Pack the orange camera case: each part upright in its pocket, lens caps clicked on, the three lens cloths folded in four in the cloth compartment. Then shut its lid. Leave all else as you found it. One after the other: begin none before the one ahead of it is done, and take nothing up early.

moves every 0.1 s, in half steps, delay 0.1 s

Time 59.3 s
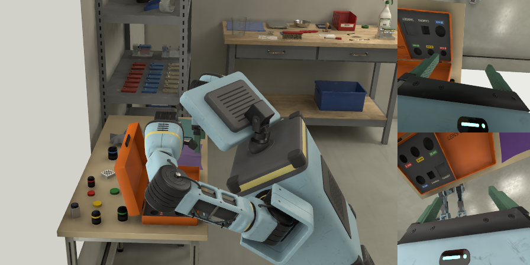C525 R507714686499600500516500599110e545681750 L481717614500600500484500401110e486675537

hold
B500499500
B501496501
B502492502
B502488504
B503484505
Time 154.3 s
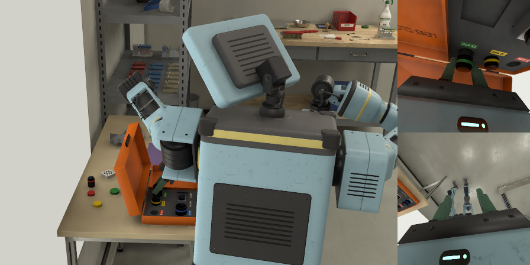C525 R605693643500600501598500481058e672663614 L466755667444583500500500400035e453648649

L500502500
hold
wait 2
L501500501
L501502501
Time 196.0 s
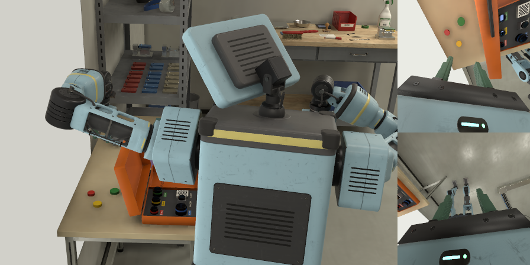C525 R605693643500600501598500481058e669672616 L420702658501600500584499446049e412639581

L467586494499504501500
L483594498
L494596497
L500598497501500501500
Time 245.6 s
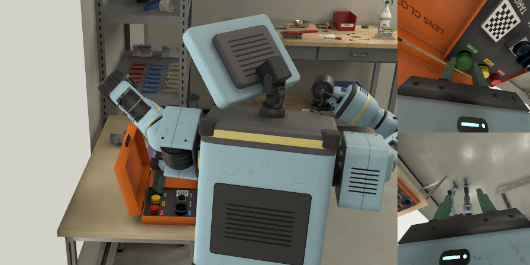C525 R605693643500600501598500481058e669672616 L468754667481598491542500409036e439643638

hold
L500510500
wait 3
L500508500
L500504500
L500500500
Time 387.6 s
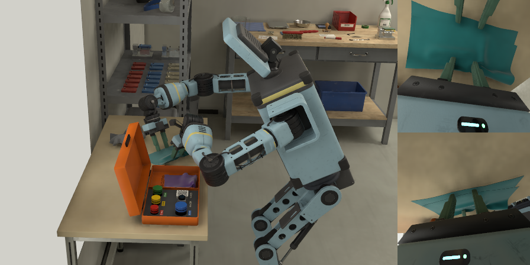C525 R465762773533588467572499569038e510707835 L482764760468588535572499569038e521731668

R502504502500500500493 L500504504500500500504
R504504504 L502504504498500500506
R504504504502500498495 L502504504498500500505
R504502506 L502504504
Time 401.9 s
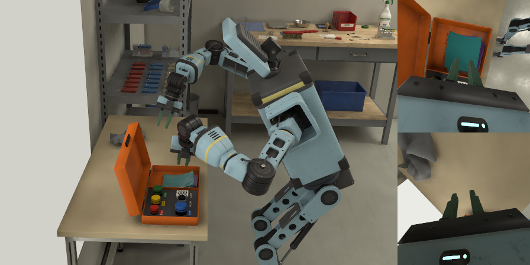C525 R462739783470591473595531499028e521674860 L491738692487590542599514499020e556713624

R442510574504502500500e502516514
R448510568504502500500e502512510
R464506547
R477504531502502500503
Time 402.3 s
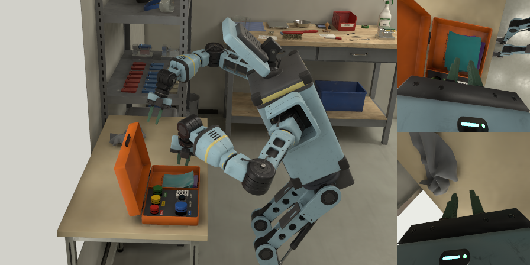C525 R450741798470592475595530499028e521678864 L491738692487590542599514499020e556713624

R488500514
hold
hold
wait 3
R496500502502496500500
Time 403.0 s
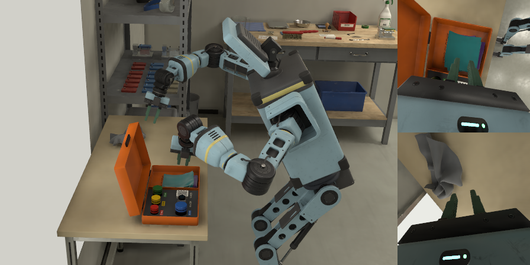C525 R448741801470592476595530499031e521679864 L491738692487590542599514499020e556713624

R492502506506494500500
R484504515512490498500
R477504521518486497500
R471504525522482495500
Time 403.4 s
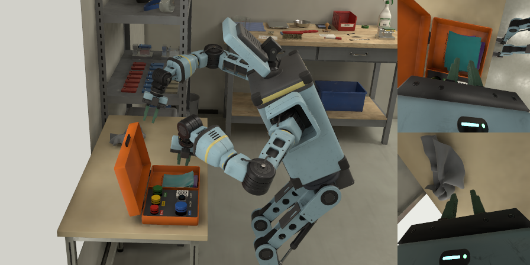C525 R445741803472594480595529506031e520679862 L491738692487590542599514499020e556713624

R467506529524480495500
R467508531524480495500
R465506531526480497500
R467508529526480497500
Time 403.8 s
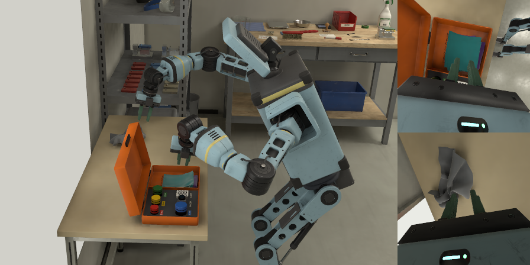C525 R438743809477597493594524525031e516681854 L491738692487590542599514499020e556713624

R467510529526480497500
R469512531526480499500
R469512531526480499500
R469516531526480501500
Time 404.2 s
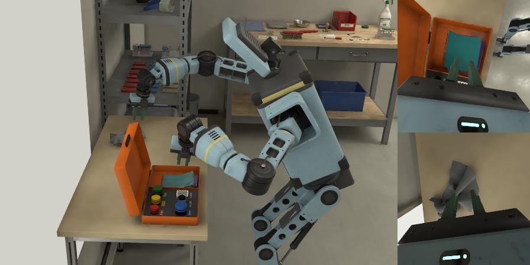C525 R431745816479597509589516543031e513683845 L491738692487590542599514499020e556713624

R469520531526480501497
R469522531526482503500
R471522529526482503500
R473520527524482503500
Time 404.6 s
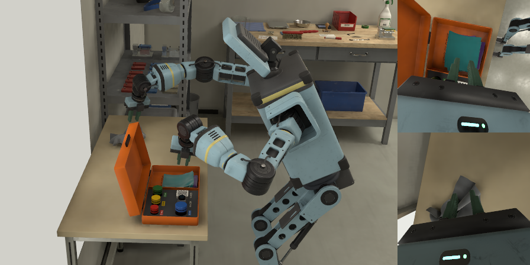C525 R424749822475594523582507557028e510688836 L491738692487590542599514499020e556713624

R477520523520484503500
R483514517516490503500
R490508510510494502500
R494502504504496502500
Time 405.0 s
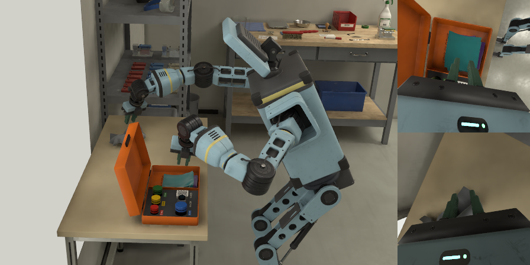C525 R420753826471590534576500565028e509693830 L491738692487590542599514499020e556713624

hold
hold
hold
R500502502
R500506502500502500500
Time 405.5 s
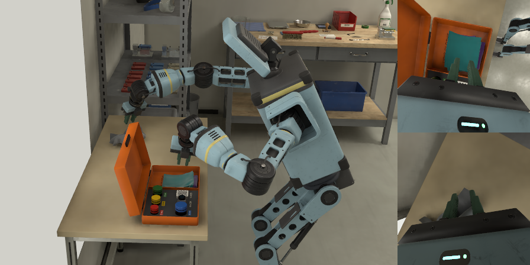C525 R420753827470589534575500566028e509693830 L491738692487590542599514499020e556713624

R498514502
R496520502502502498500
R494522504502504498500
R496522504502504498500
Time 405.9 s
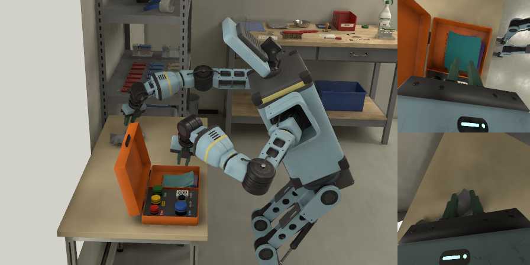C525 R419757827471589535576499565028e509696828 L491738692487590542599514499020e556713624

R498520502
R498518500500502500500
R498514500
R500512500
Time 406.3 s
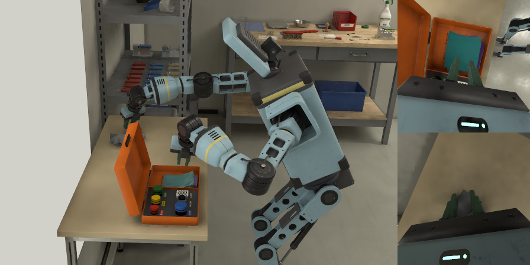C525 R419760828472589536577498564028e509702821 L491738692487590542599514499020e556713624

R498506502
R500506500
R500506498
hold
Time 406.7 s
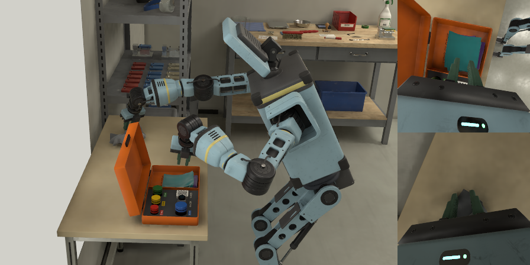C525 R419763828472589536577498564028e510705818 L491738692487590542599514499020e556713624

R500502500
Re498496506
hold
hold
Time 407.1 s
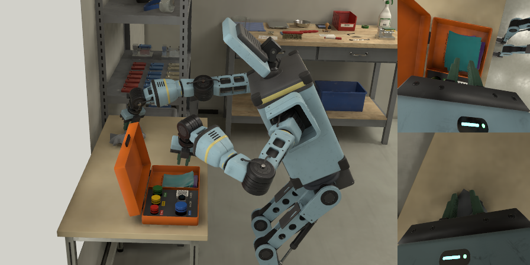C525 R418763828472589536577498564028e510705818 L491738692488590542599514499020e556713624

hold
R502502500
hold
R504502500
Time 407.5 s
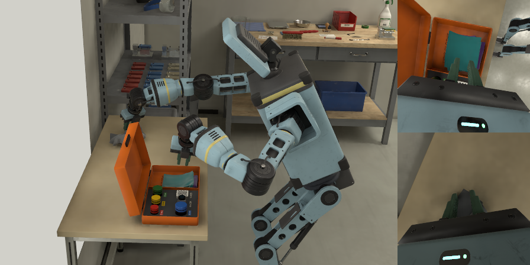C525 R419763828472589536577498563028e509704820 L491738692487590542599514499020e556713624

R504504498
hold
hold
R502504500498500500496
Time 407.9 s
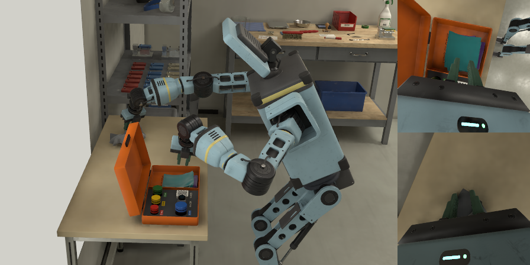C525 R419763828472589536577499563028e509702822 L491738692487590542599514499020e556713624

R504504502498500502493
R506504502
R506504504500500500495
R506504504
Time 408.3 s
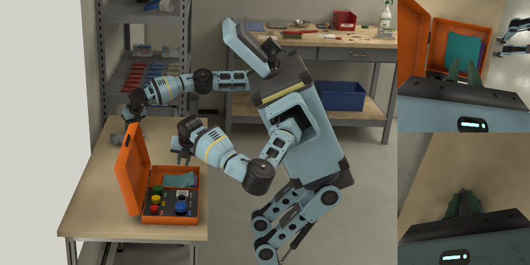C525 R419763828471589535577500563016e509700826 L491738692487590542599514499020e556713624

R504504504
hold
hold
R504504504500500498496
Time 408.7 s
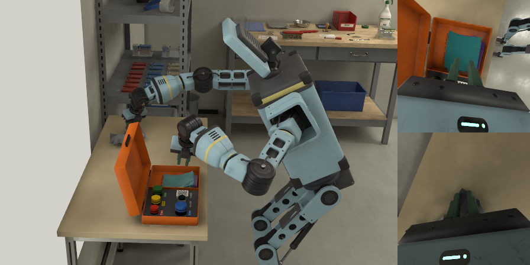C525 R420763828470589535577501563016e509699828 L491738692487590542599514499020e556713624

R506504506500500498493
R506504506500500500495
R504504506500500500497
R504504504500500498497
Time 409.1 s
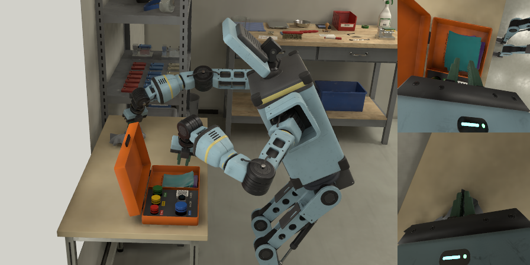C525 R421763829470589535577501564002e509697830 L491738692487590543599514499020e556713624

R504504504
hold
hold
hold
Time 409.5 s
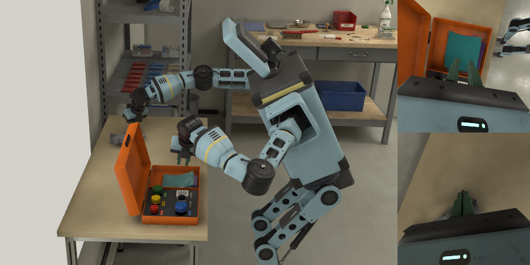C525 R421763829470589535577501564001e509697831 L491738692487590542599514499020e556713624

hold
hold
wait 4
R502502502
R502500502
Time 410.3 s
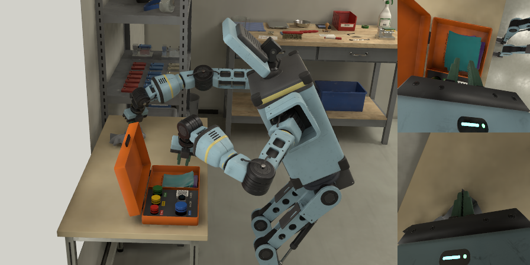C525 R421763829471589535577501564001e509697831 L491738692487590542599514499020e556713624

R502494502498500500500
R502486502
R502476502496500500500
R502472498496500500500
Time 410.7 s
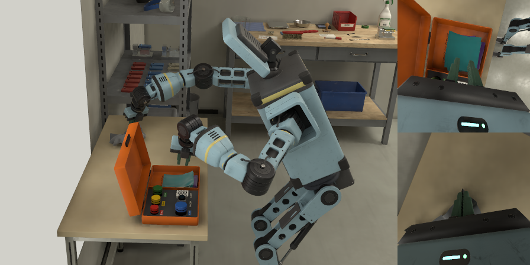C525 R421762830471589534577501564001e509695833 L491738692487590542599514499020e556713624

R504464496494502500500
R508458494490504500500
R516450487484508503500
R523442479480512505500
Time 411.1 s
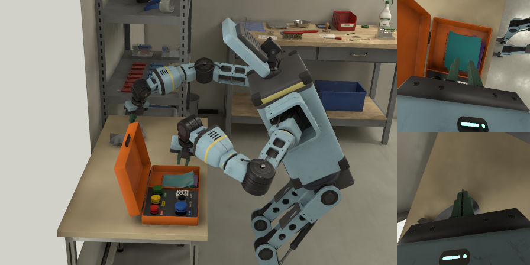C525 R423753828471591529578505562001e510690836 L491738692487590543599514499020e556713624

R527436473476514505500
R529438471472516505500
R527438471472516505500
R527438469472516505500
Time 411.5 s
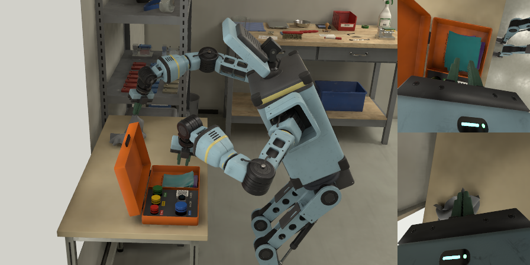C525 R429739823469594515584519551001e514679846 L491738692487590543599514499020e556713624

R527438469474516505500
R529436469472516505500
R529436471472516503500
R529436471472516501500
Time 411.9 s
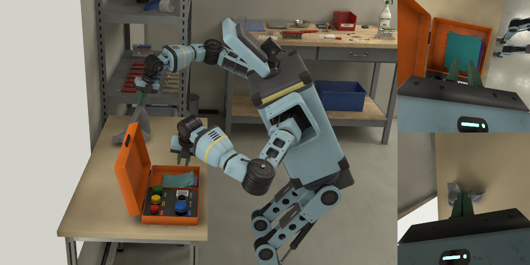C525 R435725816467594500588531535001e519672855 L491738692487590543599514499020e556713624

R529436471472516501500
R529436471474514499500
R531438471474512497500
R531434469472512497500
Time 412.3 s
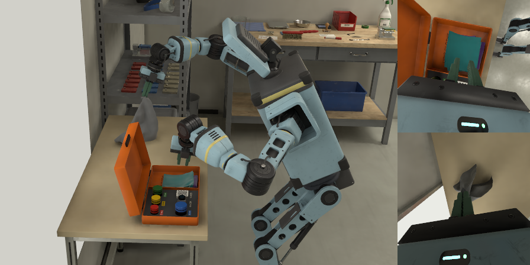C525 R442711810467593485591536519001e524667861 L491738692487590543599514499020e556713624

R531434471472514497500
R531436471472512497500
R531436471472510495500
R531436473472512495500
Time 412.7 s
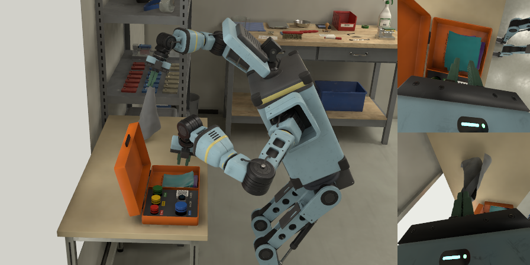C525 R449697804467589469593536503001e528664865 L491738692487590543599514499020e556713624

R533436471472512493500
R533438471470512493500e519486515
R533442471470512493500e519486515
R533450469472512493500
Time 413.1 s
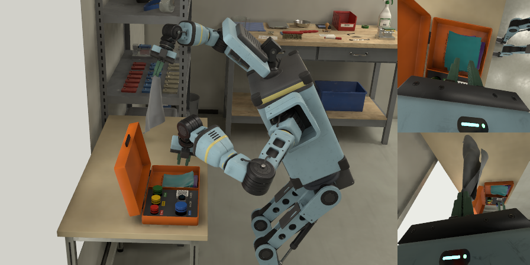C525 R455685799468583455595531489001e532661869 L491738692487590543599514499020e556713624

R531460469472514491500
R531468469472516489500
R531476471472516489500
R529482473474514489500
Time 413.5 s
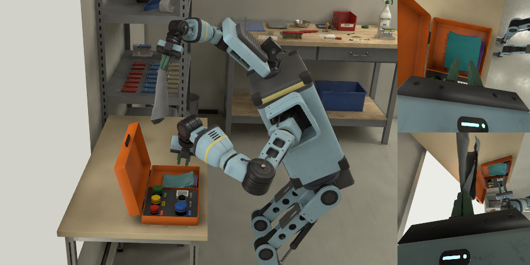C525 R463676792468575442594520474001e535660872 L491738692487590543599514499020e556713624

R527484473476514489500
R525486475478512491500
R521490481482510493500
R516492485486508492500
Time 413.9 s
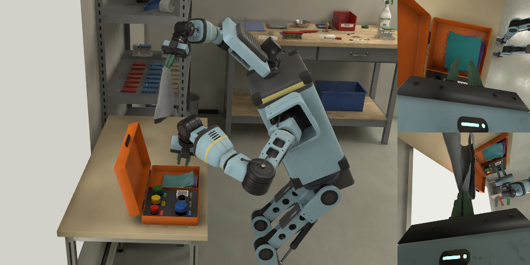C525 R469672786467565432592506461001e538661876 L491738692487590543599514499020e556713624

R510494490490506496500
R506496494494502498500
hold
hold
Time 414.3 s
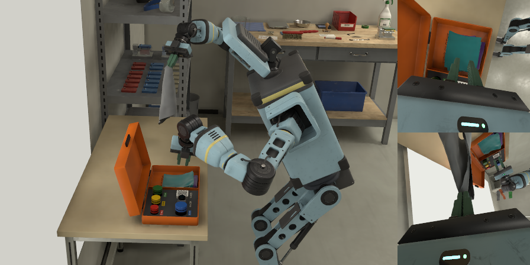C525 R471671784466562429590500457001e539661878 L491738692487590542599514499020e556713624

hold
R500500500500502500500
hold
hold
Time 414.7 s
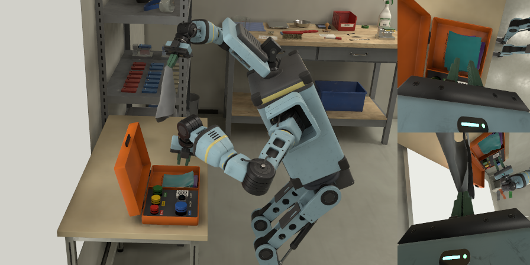C525 R471671784466562429590500457001e539661878 L491738692487590542599514499020e556713624

hold
hold
hold
hold
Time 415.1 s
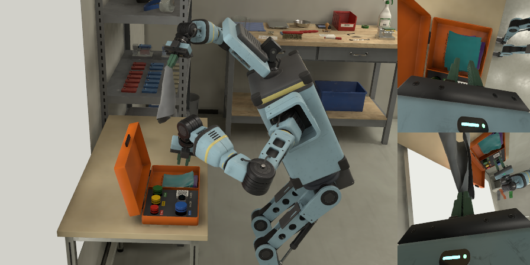C525 R471671784466562429590500457001e539661878 L491738692487590542599514499020e556713624

hold
hold
hold
hold
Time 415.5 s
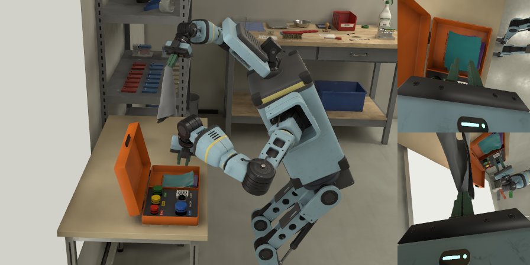C525 R471671784466562429590500457001e539661878 L491738692487590542599514499020e556713624

hold
hold
hold
hold
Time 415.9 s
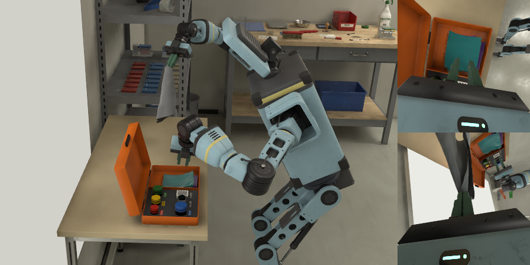C525 R471671784466562429590500457001e539661878 L491738692487590542599514499020e556713624

hold
hold
hold
hold
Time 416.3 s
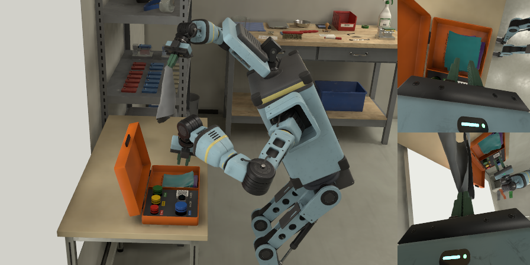C525 R471671784466562429590500457001e539661878 L491738692487590542599514499020e556713624

hold
hold
hold
hold
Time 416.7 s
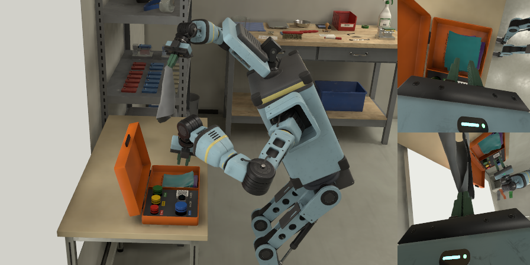C525 R471671784466562429590500457001e539661878 L491738692487590542599514499020e556713624

hold
hold
hold
hold
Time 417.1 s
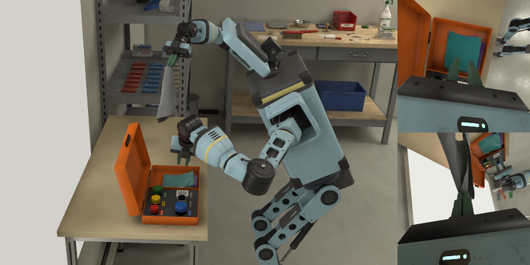C525 R471671784466562429590500457001e539661878 L491738692487590542599514499020e556713624

hold
hold
hold
hold
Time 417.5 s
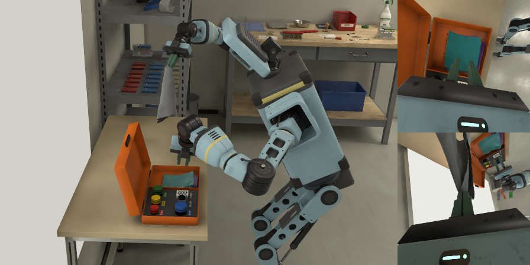C525 R471671784466562429590500457001e539661878 L491738692487590542599514499020e556713624

hold
hold
hold
hold
hold
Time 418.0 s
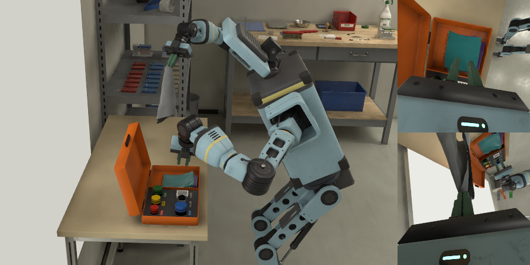C525 R471671784466562429590500457001e539661878 L491738692487590542599514499020e556713624

hold
hold
hold
hold
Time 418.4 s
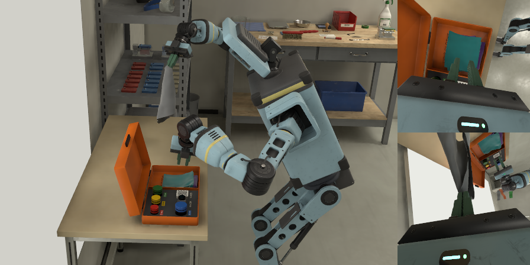C525 R471671784466562429590500457001e539661878 L491738692487590542599514499020e556713624

hold
hold
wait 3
L500498502500498500500
R498502500500502500500 L500498508502494498500
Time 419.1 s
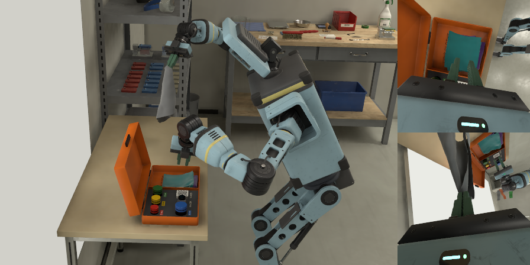C525 R471671784466562429590500457001e539661878 L491738692487590542599514499020e556713624

R496502500500506500500 L503494516506490498500
R494502500500508500500 L503492522508488498500
R494504500500512500500 L503490526510484498500
R492506500500514500500 L503488528510482498500
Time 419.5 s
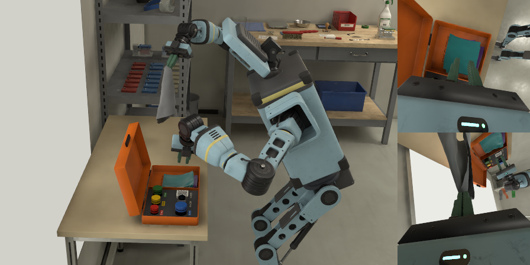C525 R471671784464562430589500454001e540661878 L491737695486588545599513506020e556713624

R490506500500518500500e500500500 L503488528510482498500
R488508500500520500500e496504500 L501488530510482498500e498496500
R486508500500522500500e496504498 L501490532510482498500
R486508500500524500500e496502496 L501490532510482498500
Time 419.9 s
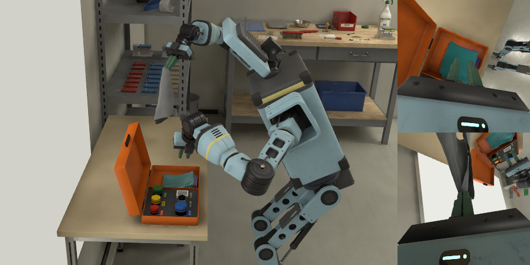C525 R468673784455562436582500443001e540660878 L491734701481585549597510520020e555713624

R486510500500526500500e494502494 L499492532510482500500
R486508500500526500500e492500492 L497492532510480500500
R486510500500526500500e494494490 L497496534510480500500
R484510503500526500500e494494490 L495496536510482502503
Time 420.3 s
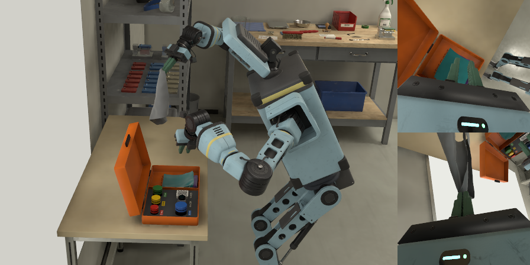C525 R465675785444562445570500429001e538661876 L491732708475582552594507534020e554714625

R486510502500524500500e492496488 L493496538510482504500
R486508502500524500500e490496486 L491498536510480504500
R486508502502526502500 L491498538508480504500
R486508500502526502500 L491498538508482506500
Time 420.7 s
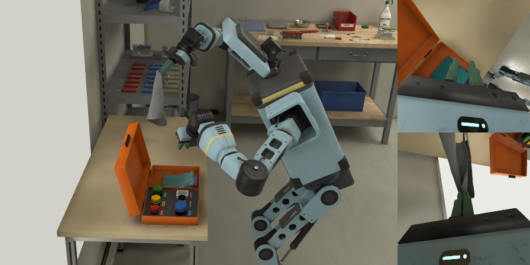C525 R462677785435562456555499417001e537660874 L490731716466577554588505548023e551716627

R488510502500526500500e487496480 L491498538508482506500
R488510502500526500500e481506481 L491500538508482506503
R486510502500526500500 L491500538508480506500
R486508502500524500500 L491498538508480504504
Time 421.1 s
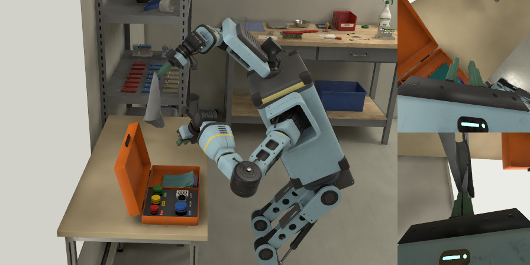C525 R459679785427561470538500408001e534659870 L488731724456572553580505560024e546720632

R488510502500524500500 L491498536508482504500
R488510502500526500500 L491498538508482506500
R488510502502526500500 L491500538510480506500
R488508504502526500500 L491500536510480504500
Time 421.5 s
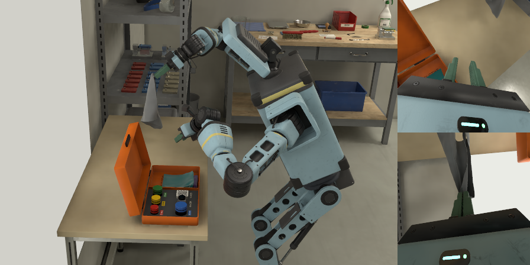C525 R456681786423561484520499402001e531657864 L486730732446568550571504571028e540724638

R488508504500526500500 L491500534508482504500
R488508502500524500500 L493498532506486504503
R490510502500524500500 L495498522504488504500
R490508502500522500500 L496500514502492502500
